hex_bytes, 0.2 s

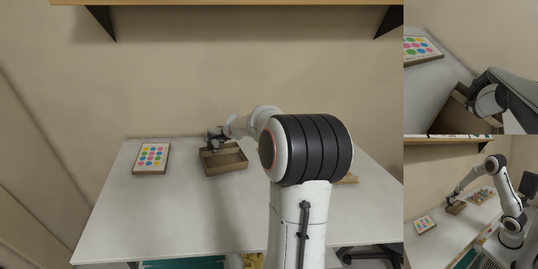R 60 629 697, -5 100 7, -28 -8 96, 0, tips 21 58 176, 34 77 177, 9 76 177, -15 61 79, -31 59 72. Base. Camera 699, 0 60 80, 100 0 0

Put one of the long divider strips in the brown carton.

8037E48048077F57CCFFF800800800800800800800800800800800800800800800800800800
